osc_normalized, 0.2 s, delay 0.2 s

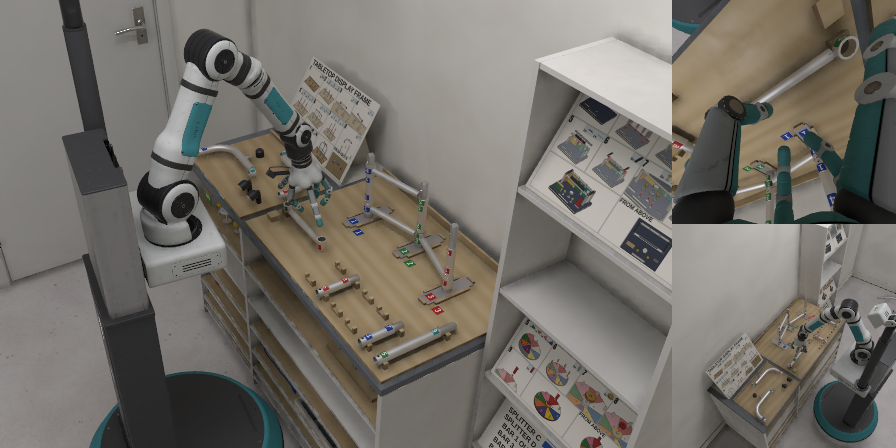R 500 154 133, 17 1 -98, 97 14 18, 52, tips 0 -35 147, 113 -37 129, 20 28 146, -20 27 146, -112 -36 130. Base. Camera -228 -1590 1488, 34 72 -60, 91 -42 1

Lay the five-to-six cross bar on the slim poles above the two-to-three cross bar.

[0.001, 0.012, -0.085, 0.000, 0.000, 0.000, 0.34, 0.000, 0.000, 0.000, 0.000, 0.000, 0.000, 0.000, 0.000, 0.000, 0.000, 0.000, 0.000, 0.000, 0.000, 0.000, 0.000, 0.000, 0.000]
